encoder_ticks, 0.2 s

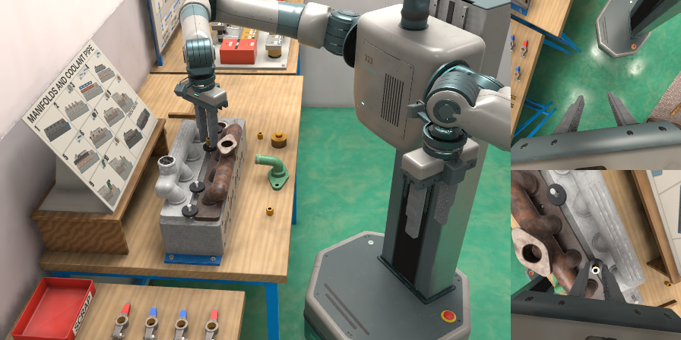R joints 101 52 -97 122 -83 88 50, 505 -256 157, 0 -1 -100, 32 -95 1, 28. L joints 140 79 -109 134 -63 105 -34, 354 403 289, 0 0 -100, -100 2 0, 58. Torso joints 615. Base. Camera 955 901 970, -36 -71 -60, -88 48 -4
3202,2643,945,3438,1102,3054,2622,28,3638,2951,804,3571,1332,3241,1657,58,615,0,0,2048

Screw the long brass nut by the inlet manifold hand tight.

3190,2644,963,3439,1098,3064,2195,28,3639,2951,804,3570,1333,3241,1657,58,615,0,0,2048
